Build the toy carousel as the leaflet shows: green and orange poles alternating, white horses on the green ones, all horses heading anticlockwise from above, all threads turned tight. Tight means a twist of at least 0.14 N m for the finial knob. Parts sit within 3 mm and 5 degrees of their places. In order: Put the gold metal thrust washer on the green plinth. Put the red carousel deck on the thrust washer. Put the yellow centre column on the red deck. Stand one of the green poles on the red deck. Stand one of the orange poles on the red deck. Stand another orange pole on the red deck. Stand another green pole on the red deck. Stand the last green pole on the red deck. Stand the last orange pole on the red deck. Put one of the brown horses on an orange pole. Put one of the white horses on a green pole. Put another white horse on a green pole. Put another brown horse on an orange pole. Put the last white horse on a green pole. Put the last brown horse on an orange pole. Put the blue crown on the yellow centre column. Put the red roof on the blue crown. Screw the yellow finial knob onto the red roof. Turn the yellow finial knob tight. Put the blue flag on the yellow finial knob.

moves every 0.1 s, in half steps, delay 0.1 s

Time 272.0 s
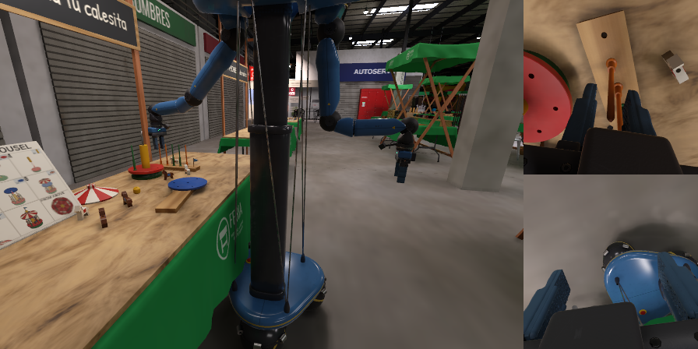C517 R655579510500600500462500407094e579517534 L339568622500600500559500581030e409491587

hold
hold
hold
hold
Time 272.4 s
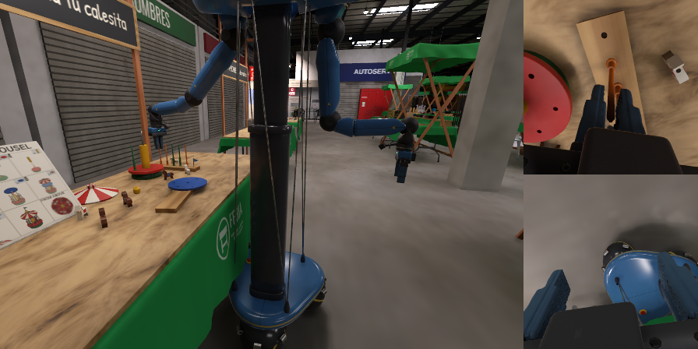C517 R655579510500600500462500407094e579517534 L339568622500600500559500581006e409490587

hold
L500496500
L500482500
L501468498
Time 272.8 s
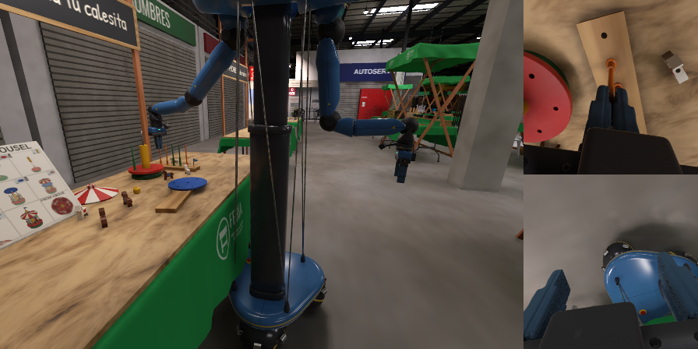C517 R655579510500600500462500407094e579517534 L339566622500600500559500581006e409491587

L502456489
L507454476
L514458450
L521464422
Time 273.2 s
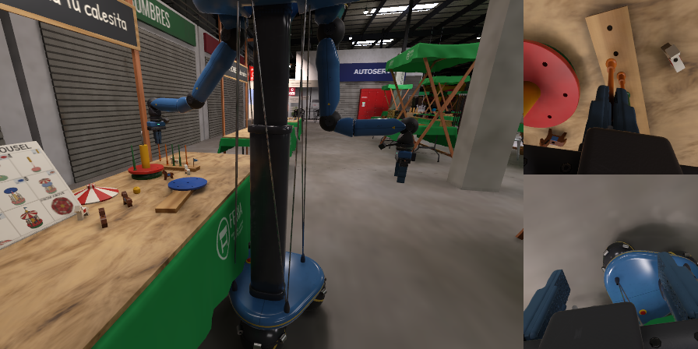C517 R655579510500600500462500407094e579517534 L341557617499600500559500581006e414496583

L528472403
L530480396
L526484392
L520484393498498499500
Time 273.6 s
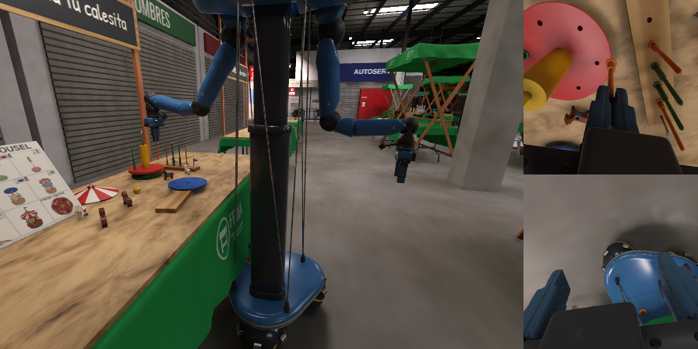C517 R655579510500600500462500407094e579517534 L347551594499600501559500581006e423505572

L506482394
L491484394
L482494405
L478504424
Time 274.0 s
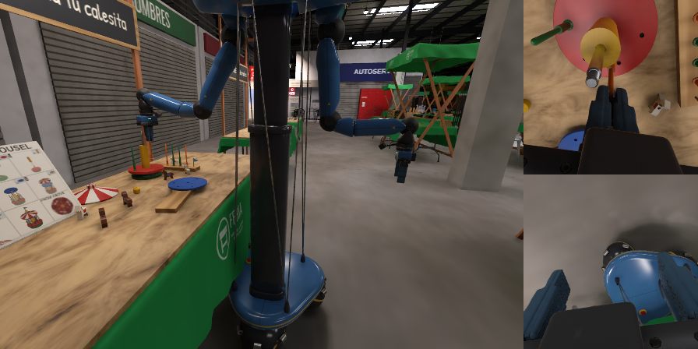C517 R655579510500600500462500407094e579517534 L346549572500600500558500581006e424506563

L483516450
L489522475
L495514492
L498504499
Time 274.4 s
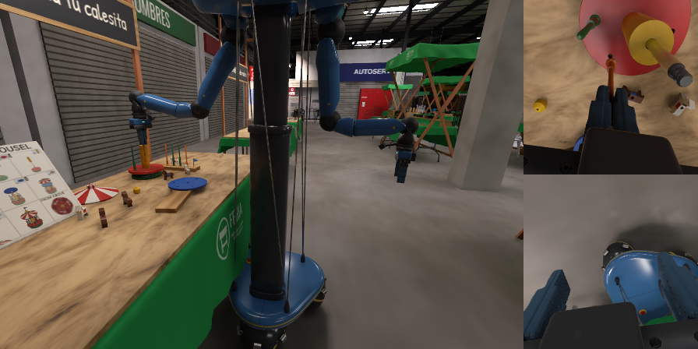C517 R655579510500600500462500407094e579517534 L344552565500600500558500581006e422506561

hold
hold
L501510498
L502520497
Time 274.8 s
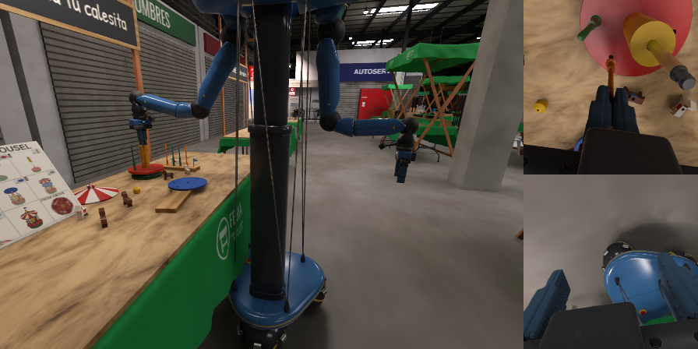C517 R655579510500600500462500407094e579517534 L344553565500600500558500581006e423506561

L502522497
L500518500
L500514500
L500514500
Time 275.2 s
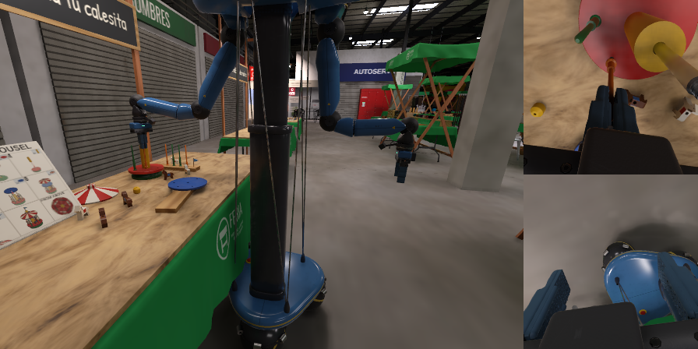C517 R655579510500600500462500407094e579517534 L344557565500600500558500581006e423506561

L500514500
L500512500
L500512500
L500512500
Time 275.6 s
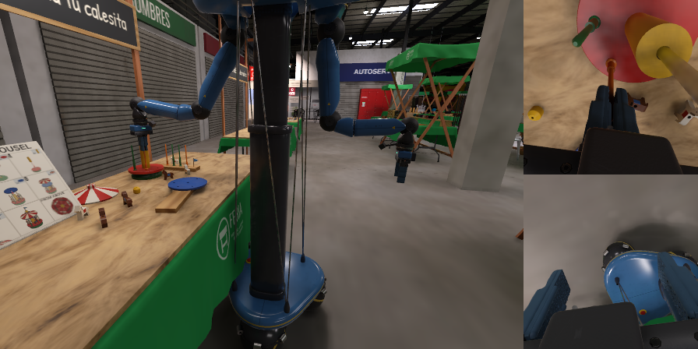C517 R655579510500600500462500407094e579517534 L344560564500600500558500581006e424506561

L502508501
hold
hold
L500500500502500501514
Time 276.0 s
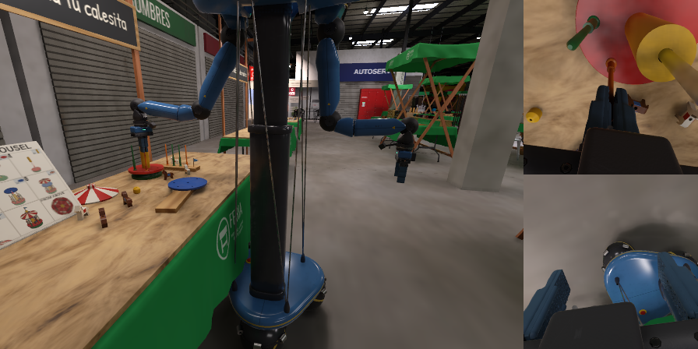C517 R655579510500600500462500407094e579517534 L344561565500600500558500581006e424507561

hold
hold
hold
hold
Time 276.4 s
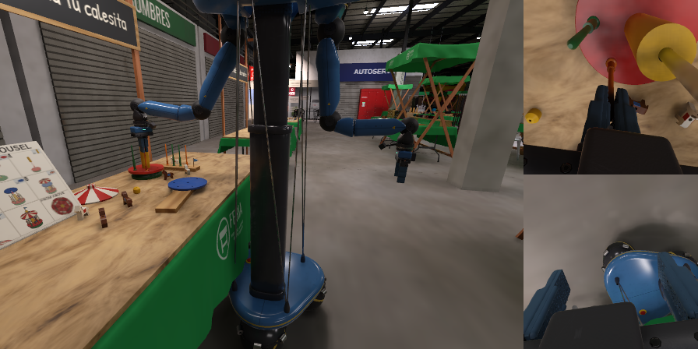C517 R655579510500600500462500407094e579517534 L344561565499600500558500581020e424507561

hold
L500496500
L500478500
L500458500
